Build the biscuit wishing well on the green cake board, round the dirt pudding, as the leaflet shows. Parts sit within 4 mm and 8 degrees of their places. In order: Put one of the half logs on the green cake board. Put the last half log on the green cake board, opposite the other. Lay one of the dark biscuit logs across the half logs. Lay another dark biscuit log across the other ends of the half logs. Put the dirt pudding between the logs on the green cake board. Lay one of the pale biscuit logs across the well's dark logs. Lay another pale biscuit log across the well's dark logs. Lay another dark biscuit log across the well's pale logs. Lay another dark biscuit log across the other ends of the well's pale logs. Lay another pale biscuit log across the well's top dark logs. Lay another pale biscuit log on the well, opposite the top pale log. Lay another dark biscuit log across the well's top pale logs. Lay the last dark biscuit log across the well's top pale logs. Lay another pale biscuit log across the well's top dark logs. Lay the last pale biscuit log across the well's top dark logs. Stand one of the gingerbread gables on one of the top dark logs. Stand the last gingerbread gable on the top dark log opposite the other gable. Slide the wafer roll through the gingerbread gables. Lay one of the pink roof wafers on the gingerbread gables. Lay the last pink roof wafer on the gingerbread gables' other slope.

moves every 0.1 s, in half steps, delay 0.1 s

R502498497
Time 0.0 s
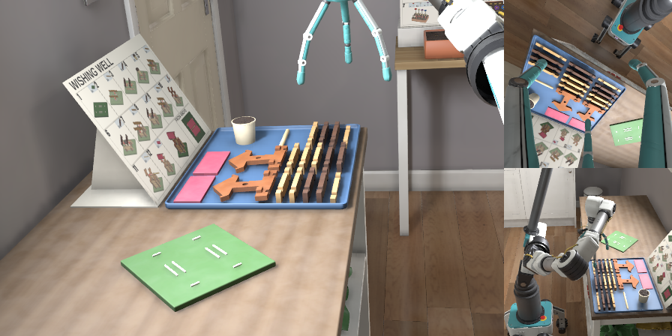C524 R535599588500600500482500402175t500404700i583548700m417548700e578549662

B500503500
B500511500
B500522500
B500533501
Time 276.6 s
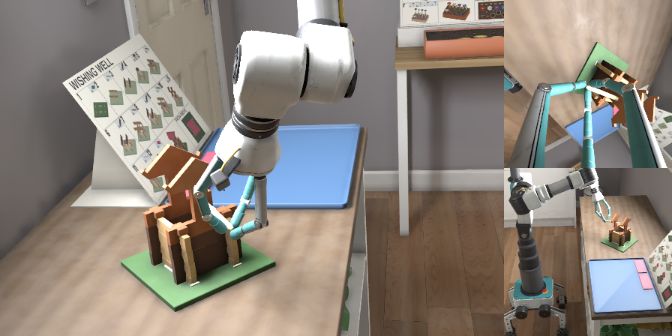C524 R480620470474589537449455573009t500489699i510505699m490505699e527516521

R493476512
R487482518
R484490523e503492514
R484494523e502496513
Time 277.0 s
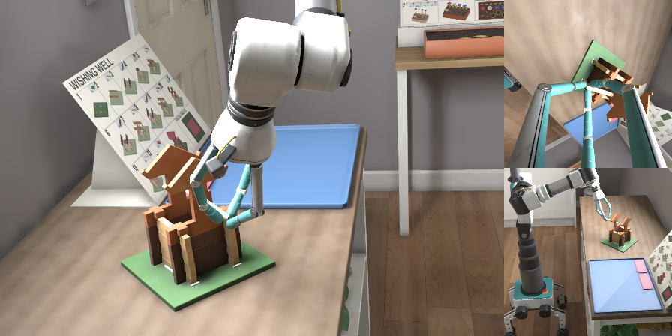C524 R479617472474589537449455573009t500489699i510505699m490505699e528514523

R489498519
R493498512i497499499m502499499
R496500507i499500500m501500500
Rt500499500i501500500m499500500
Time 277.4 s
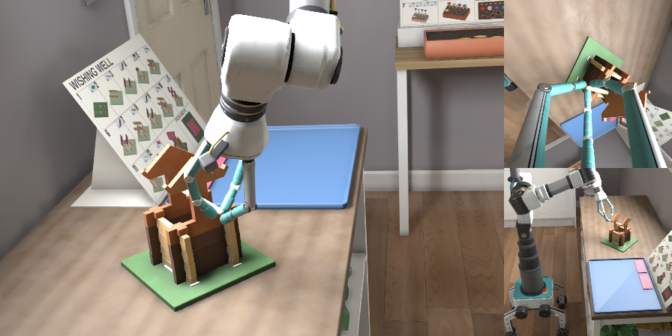C524 R477617476474589537449455573009t500490699i510505699m490505699e528513525

Rt500498500i501501500m499501500
Rt500497500i502501500m498501500
Ri502501500m498501500
Ri502502500m499501500
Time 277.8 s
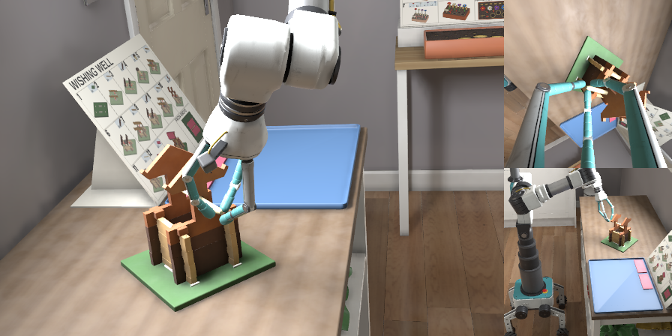C524 R476617476474589537449455573013t500487699i512506699m488506699e528513526

Rt500499500
Rm500501500
Rt500499500
hold
Rt500499501
hold
R503496495
R509496489
R512494484
R513496482
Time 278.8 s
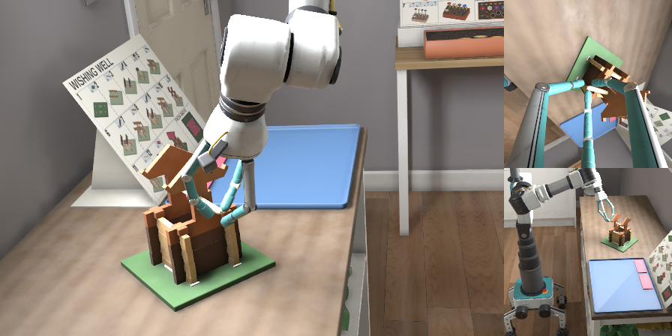C524 R477617476474589537449455573017t500484700i513507699m487507699e528513525

R509496485
hold
hold
hold
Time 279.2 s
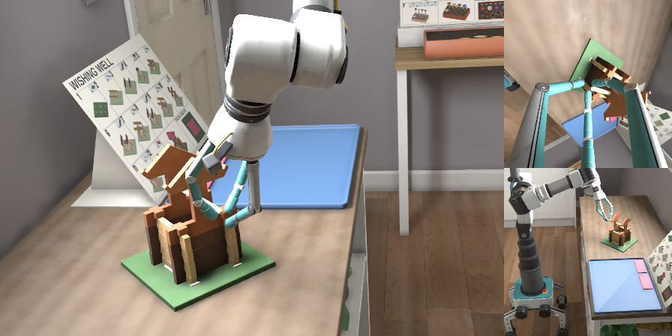C524 R478617473474589537449455573017t500484700i513507699m487507699e528513524

Rt500505500i496498500m504498500
Rt500505498i495497498m505497498
Rt500502500i499499500m501500500
Rt500502500i498499500m501500500
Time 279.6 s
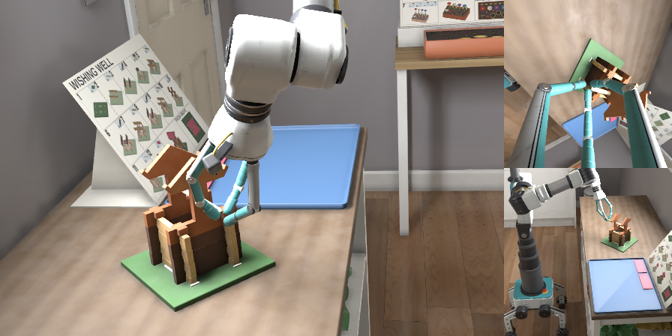C524 R478617473474589537449455573008t500489699i509505698m491505698e528513524

Rt500506498i494497498m506497498
Rt500501500i499500500m499500500
Rm499500501
R499498502
R498498503m500500501
